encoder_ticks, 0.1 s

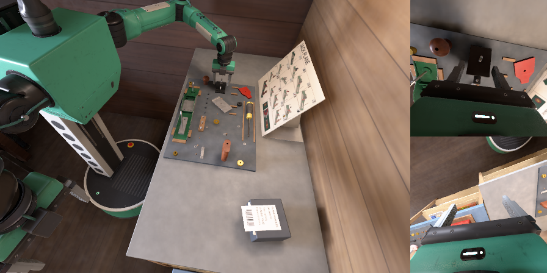R joints -2 116 19 113 -60 93 -151, 430 -443 315, 0 0 -100, 0 100 0, 110. L joints 83 69 -89 106 86 -86 -43, 542 409 58, 0 1 -100, 99 17 0, 66. Torso joints 612. Base. Camera 694 -435 716, -15 57 -81, 95 31 4
2023,3368,2260,3336,1368,3109,330,110,2998,2830,1040,3254,3026,1067,1560,66,612,0,0,2048

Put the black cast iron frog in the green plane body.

2023,3368,2260,3336,1368,3109,330,110,2996,2831,1040,3254,3026,1068,1554,26,612,0,0,2048
